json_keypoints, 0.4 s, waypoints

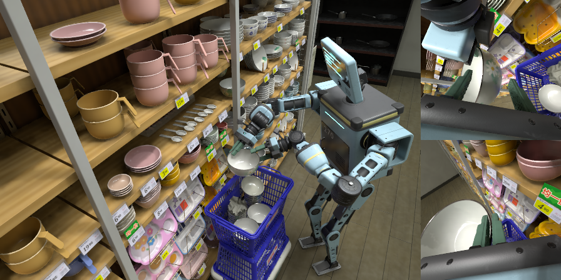R 670 35 1220, 78 32 -54, 33 -94 -8, 7. L 567 77 1206, 90 -21 -39, -42 -14 -90, 70. Camera 961 1104 2113, -14 -80 -59, -97 22 -7
{"right": {"points": [577.0, -2.9, 1285.2, 665.8, 47.8, 1221.0, 674.6, 22.6, 1218.9]}, "left": {"points": [459.5, 101.9, 1252.5, 548.5, 70.6, 1165.7, 586.2, 82.9, 1246.7]}}

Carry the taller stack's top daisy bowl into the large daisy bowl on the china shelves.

{"right": {"points": [577.0, -3.6, 1284.9, 666.6, 44.6, 1220.6, 673.4, 25.4, 1218.8]}, "left": {"points": [449.9, 48.9, 1222.0, 558.8, 73.1, 1158.7, 570.8, 83.3, 1247.5]}}
